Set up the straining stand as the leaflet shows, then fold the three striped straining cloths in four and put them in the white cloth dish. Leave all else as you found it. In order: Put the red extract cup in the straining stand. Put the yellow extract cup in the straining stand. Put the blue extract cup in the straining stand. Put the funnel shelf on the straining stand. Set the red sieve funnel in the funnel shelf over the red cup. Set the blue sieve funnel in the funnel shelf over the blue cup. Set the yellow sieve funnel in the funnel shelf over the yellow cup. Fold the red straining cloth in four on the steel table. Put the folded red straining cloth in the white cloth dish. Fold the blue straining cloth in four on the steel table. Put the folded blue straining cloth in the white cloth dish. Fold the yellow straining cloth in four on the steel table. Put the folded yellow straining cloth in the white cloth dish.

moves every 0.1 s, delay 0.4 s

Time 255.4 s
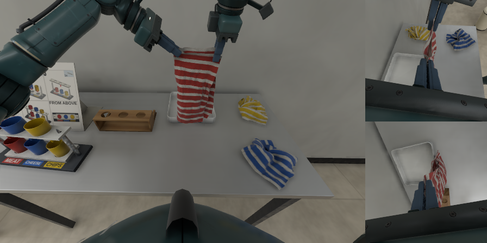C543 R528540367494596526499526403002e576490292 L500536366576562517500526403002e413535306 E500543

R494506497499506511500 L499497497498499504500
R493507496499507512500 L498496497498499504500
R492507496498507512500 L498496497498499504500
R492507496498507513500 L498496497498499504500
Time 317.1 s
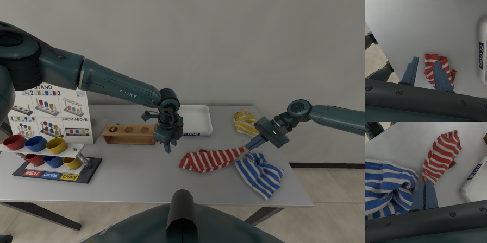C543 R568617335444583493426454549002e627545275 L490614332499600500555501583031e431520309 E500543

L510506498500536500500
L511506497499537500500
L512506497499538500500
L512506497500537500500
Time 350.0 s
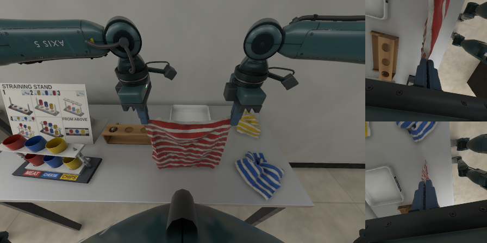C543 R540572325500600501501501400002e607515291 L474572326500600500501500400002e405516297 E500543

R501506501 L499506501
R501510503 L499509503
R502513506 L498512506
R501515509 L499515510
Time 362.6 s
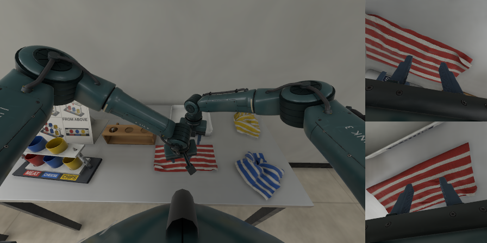C543 R511631354499600499599501485056e569546312 L501631330501597524401504485055e441530312 E500543

R498516501 L501516500e496523502
R500514501 L500514500e497518501
R500511501 L500512500
R500511499 L500510500
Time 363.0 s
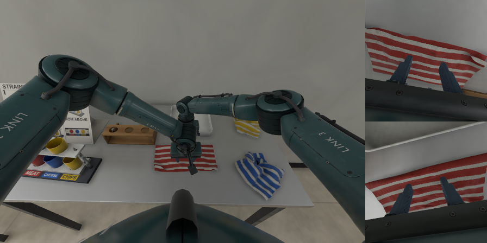C543 R505636356500600495600500500056e557551312 L505636332500598520400500499055e447534312 E500543

R500506501 L500506501
hold
hold
L500500500
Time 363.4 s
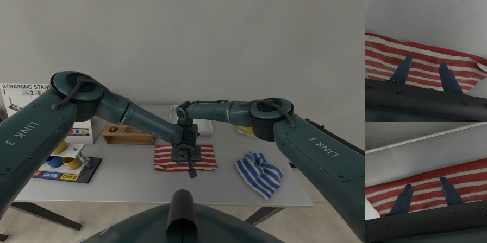C543 R505642356501600495600499500056e554556311 L505642332500598521400500499055e446541313 E500543

R500500500
hold
R500502500 L500501500
R500504500 L500503500
R500505500 L500504500
R500505500 L500504500
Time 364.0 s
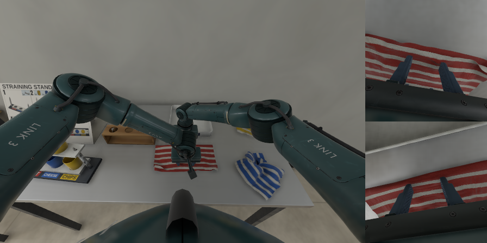C543 R505643356501600495600500500056e554557311 L505643332500598521400500499055e447543313 E500543

R500504500 L500504500
R500504500500499500500 L500503500
L500502500
R500504499500500500500
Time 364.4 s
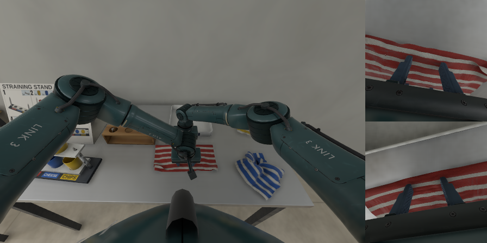C543 R505645356500600495600500500056e553558311 L505644332500598521400500499055e447543313 E500543

hold
hold
R501503499 L500502500
R501503499499500500494 L500503500500500500494
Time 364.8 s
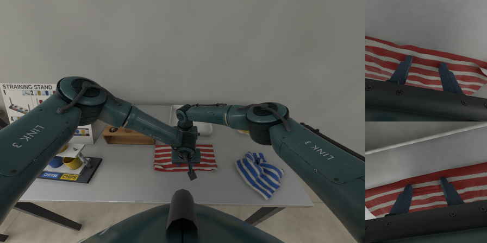C543 R505645357500600495600500501056e553559311 L505645332500598521400500499055e447544313 E500543

hold
R500502500500500500494
L500502500
hold
R501502500499500500494 L500502500499500500494
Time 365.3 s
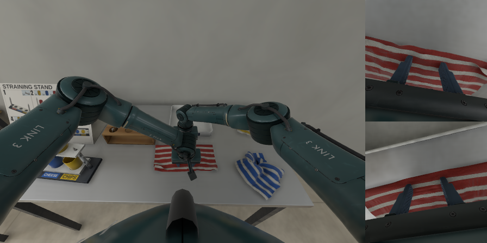C543 R505645356500600496600500501054e554559311 L505645332500598521400500499050e447544313 E500543

hold
L500503500500500500497
hold
hold
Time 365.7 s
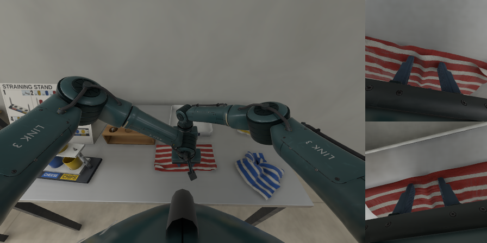C543 R505645356500600496600500501048e554558311 L505645332500598521400500499049e447544313 E500543

R500503500500500500494 L500503500500500499494
hold
R500502499500500500497 L499502500
hold
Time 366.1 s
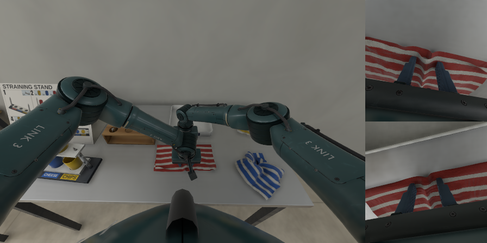C543 R505645356500600495600500501042e553559311 L505645332500598521400500499040e448544313 E500543

hold
hold
R501502500499500500494 L500502500500500500494
L500503500
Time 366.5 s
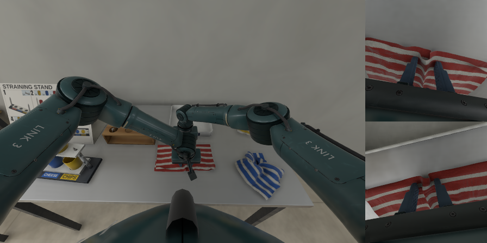C543 R505645356500600496600500501033e554559311 L505645332500598521400500499034e447544313 E500543

L500503500499500500497
hold
L500503500500500500500
hold
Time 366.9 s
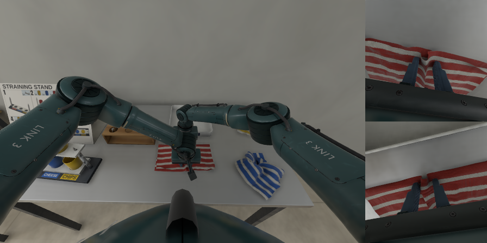C543 R505645356500600495600500501027e554559311 L505645332500598521400500499028e447544313 E500543

R500503500500500500494 L499503500500500500494
hold
R501502499500500499497 L500502500
hold
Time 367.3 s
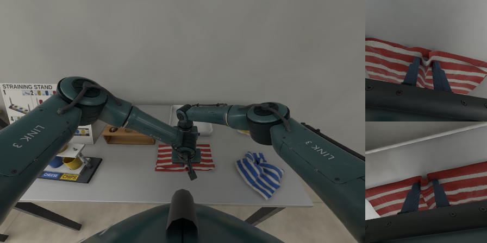C543 R505645356500600495600500501027e554559311 L505645332500598521400500499026e447544313 E500543

hold
hold
hold
hold
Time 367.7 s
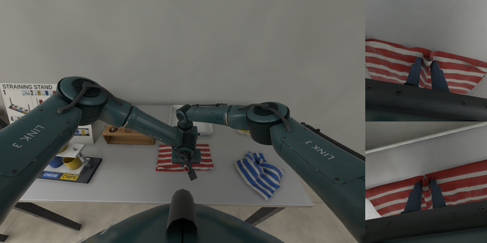C543 R505645356500600496600500501019e553559311 L505645332500598521400500499020e447544313 E500543

R501502500499500500494 L500502500500500500494
hold
R501502500500500500494 L500502500500500500494
L500502500500500500495
R501502500500500500497
hold
R501502500499500499497 L500502500499500500497
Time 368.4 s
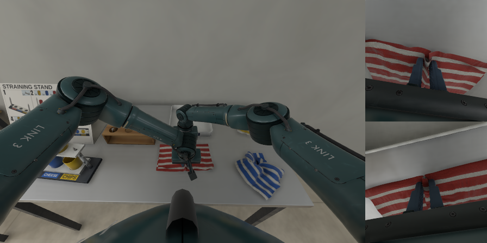C543 R505645356500600495600500501011e553559311 L505645332500598521400500499012e447544313 E500543

hold
R500502500500501500500 L500502500500500500497
hold
R501502500500500500497
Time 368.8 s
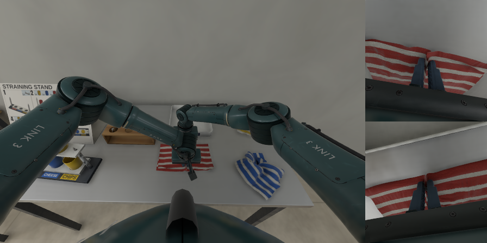C543 R505645356500600496600500501004e554559311 L505645332500598521400500499005e447544313 E500543

L499502500500500500504
hold
R501502500500500500504
L500501500
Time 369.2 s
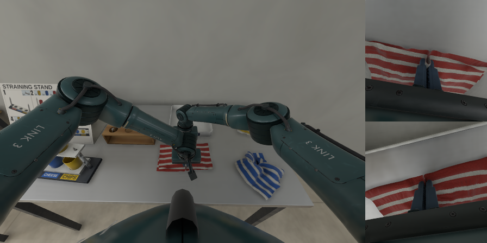C543 R505645356500600495600500500003e554559311 L505645332500598521400500499003e447544313 E500543

R501501500
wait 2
R500499500 L499499500
R500496500 L499496500
R500492501 L500492500
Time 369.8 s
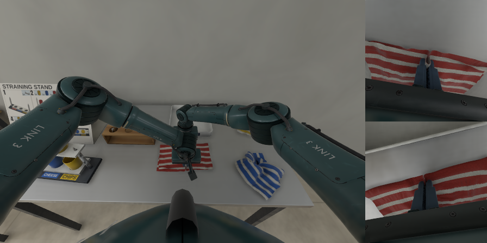C543 R505645356500600495600500501003e554558311 L505645332500598521400500499003e447544313 E500543

R500490500 L500490500
R500488500 L500488500
R500486500 L500486500
R500486500 L500486500
R500488500e502491502 L500488500
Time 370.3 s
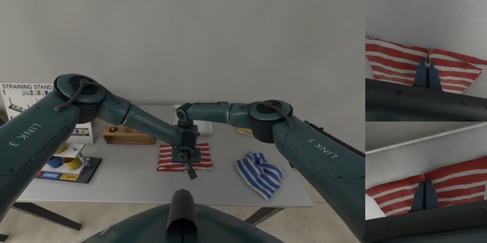C543 R505642356500600495600500501003e555557311 L505643332500598521400500499003e447543313 E500543

R500490500e500490502 L500490500
R500492500 L500492500
R500495500 L500494500
R500496500 L500496500
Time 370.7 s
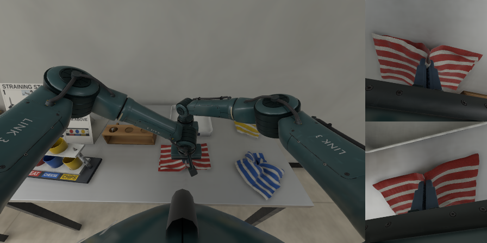C543 R505637356500600495600500501003e557554312 L505637332500598521400500499003e445539313 E500543

L500498500
R500499500
hold
hold
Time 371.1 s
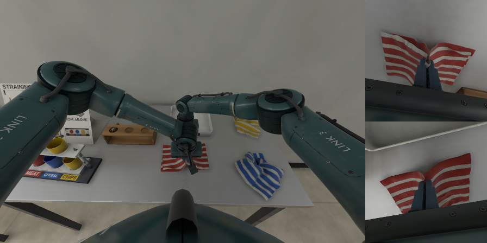C543 R505634356500600495600500501003e557551312 L505634332500598521400500499003e445537313 E500543

hold
R500498500 L500498500
R500495500 L500495500
R500491500 L500491500
R500489500 L500488500
R500485500 L500484500501500500500
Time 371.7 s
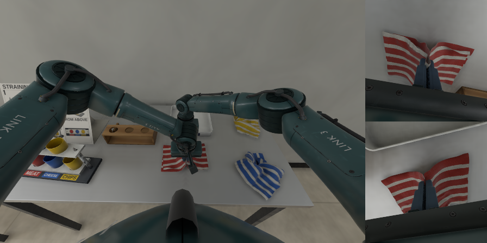C543 R505633356500600495600500501003e558550313 L505634332500598521400500499003e444536313 E500543

R500482500 L500482500
R500479500 L500479500501500500500
R500476500 L500476500501500500500
R500472500501500500500e505480500 L500472500502500500500e496491498
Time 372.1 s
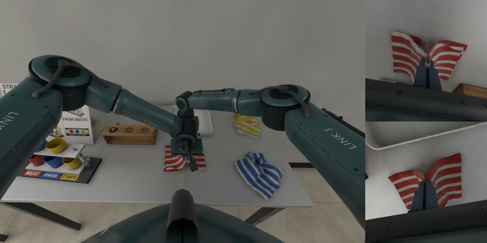C543 R505629356500600495600500501003e559548313 L505629332500598521400500499003e444534312 E500543

R500469500502500500500 L500469500503501500500e496478495
R501469502504503500500 L498469502505503500500
R503471503505506500500 L498472503507505501500
R506479505505509501500 L498480506508509501500
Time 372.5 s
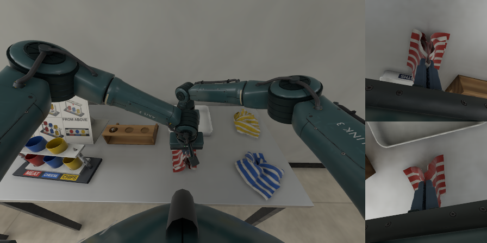C543 R505619356500600496600500501003e561543313 L505619332500597523400500499003e441528312 E500543

R507488507505512502500 L497487508507512502500
R508493507505513503500 L496492509507513502500
R508494507506513503500 L497494510507513502500
R508495508506514503500 L497495510507514503500
